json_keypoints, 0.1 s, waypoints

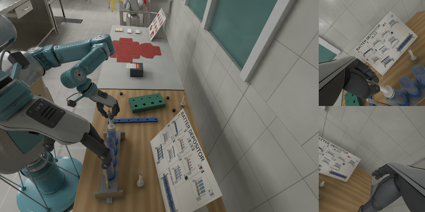R 553 -250 543, 0 0 -100, 100 0 0, 96, tips 15 -12 123, 21 106 124, 4 106 125. L 466 84 275, 3 2 -100, -96 -26 -4, 5, tips 15 -35 124, 24 -54 125, 6 -57 125. Base. Camera 707 -406 856, -4 73 -69, 98 16 11
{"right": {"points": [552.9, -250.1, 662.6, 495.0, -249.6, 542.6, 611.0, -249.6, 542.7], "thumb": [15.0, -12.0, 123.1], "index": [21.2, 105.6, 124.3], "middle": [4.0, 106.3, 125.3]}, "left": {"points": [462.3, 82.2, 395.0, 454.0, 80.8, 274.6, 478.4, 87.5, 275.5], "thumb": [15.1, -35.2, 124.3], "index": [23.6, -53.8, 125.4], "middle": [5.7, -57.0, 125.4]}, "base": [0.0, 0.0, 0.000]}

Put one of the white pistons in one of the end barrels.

{"right": {"points": [552.7, -250.2, 662.6, 494.7, -250.2, 542.6, 610.7, -250.3, 542.6]}, "left": {"points": [461.8, 81.1, 387.5, 456.0, 80.4, 267.2, 475.3, 85.7, 267.9], "thumb": [16.2, -42.9, 122.2], "index": [22.7, -50.6, 124.2], "middle": [6.2, -51.2, 122.5]}, "base": [0.3, -0.1, 0.000]}
